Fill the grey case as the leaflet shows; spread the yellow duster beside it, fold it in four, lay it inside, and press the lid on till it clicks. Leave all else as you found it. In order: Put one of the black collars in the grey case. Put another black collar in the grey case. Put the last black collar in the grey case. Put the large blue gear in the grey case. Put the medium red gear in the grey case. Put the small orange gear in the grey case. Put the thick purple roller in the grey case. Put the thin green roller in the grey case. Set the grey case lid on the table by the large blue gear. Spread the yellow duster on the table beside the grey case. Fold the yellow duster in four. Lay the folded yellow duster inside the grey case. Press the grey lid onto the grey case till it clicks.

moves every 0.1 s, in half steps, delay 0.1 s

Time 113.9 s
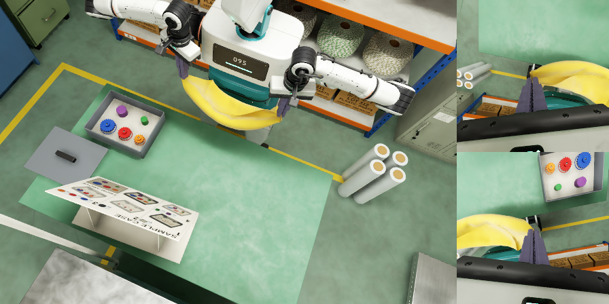C565 R483722422503600506427498568001e418678451 L567722388503600507400503504003e636675374

R523548551528502487500e489530494 L523548551527500490500
R510564523519502491500e487536494 L510566523517498493500
R499578494508504497500 L497578494507496495500
R487580468498504502500 L485580468498494498500
R477576447492504503500 L477576447490494504500
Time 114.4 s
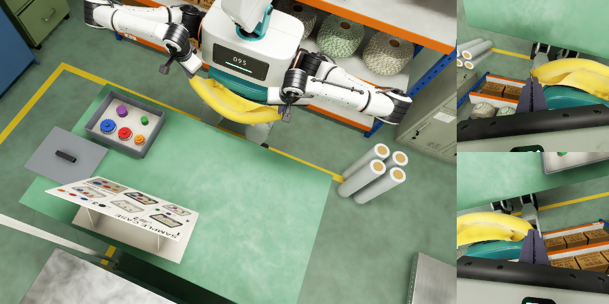C565 R488738432511596527427489568001e415687449 L571738398512596527401511504003e637683371

R473572438487504506500 L473572438487496506500
R470568432485504507500e497524492 L470568432485496507500
R470566430485504507500e499520492 L470566430485496507500
R470566430485504507500 L468564428485496507500
R469562426485504507500 L467562424485496507500e479516485
